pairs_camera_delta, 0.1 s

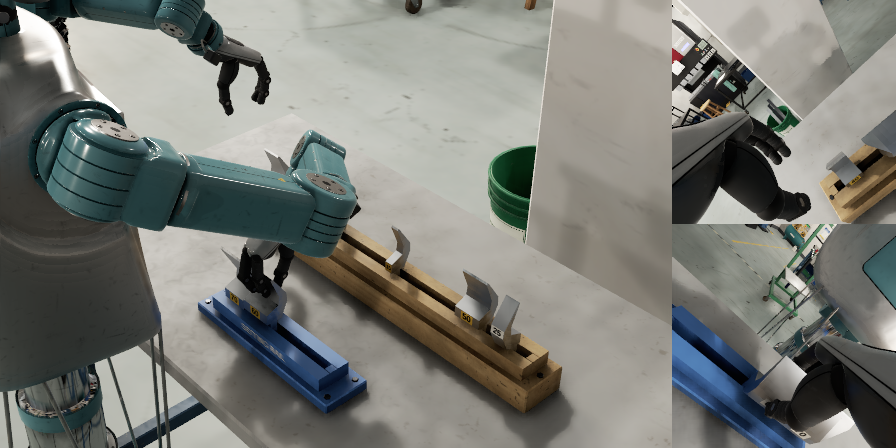R -107 98 1659, -3 82 58, -78 34 -52, 10, tips 15 32 124, 21 57 125, 5 58 125. L -162 -216 1848, 1 82 57, -75 38 -54, 50, tips 15 -14 124, 21 -79 125, 4 -79 125. Base. Camera 1111, -1 -82 -57

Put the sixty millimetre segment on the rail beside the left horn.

R: position x=-1 y=+2 z=+2 rotation rx=-0.1 ry=-0.1 rz=+0.0 grip=-10 thumb thumb_x=+3 thumb_y=+32 thumb_z=-14 index index_x=-2 index_y=-20 index_z=-9 middle middle_x=+0 middle_y=-7 middle_z=-3 | L: position x=+0 y=+0 z=+0 grip=+1 thumb thumb_x=+1 thumb_y=+1 thumb_z=+0 index index_x=+0 index_y=+0 index_z=+0 | base forward=+0 left=+0 turn_left=+0.0
